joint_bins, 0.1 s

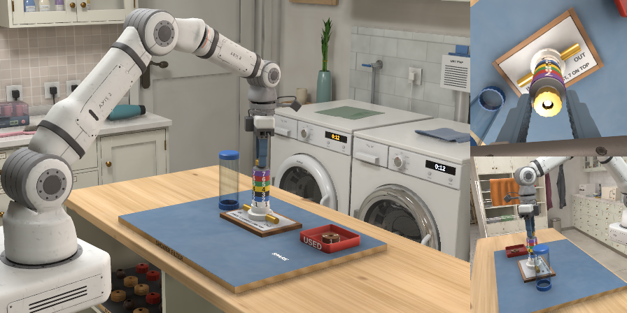R joints 0 41 74 0 65 -144, 700 -1 194, -1 0 -100, -60 -80 0, 37. Torso joints 575. Camera -637 -1317 683, 66 70 -25, 73 -69 1

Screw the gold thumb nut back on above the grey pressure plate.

128 128 128 128 128 128 45 128
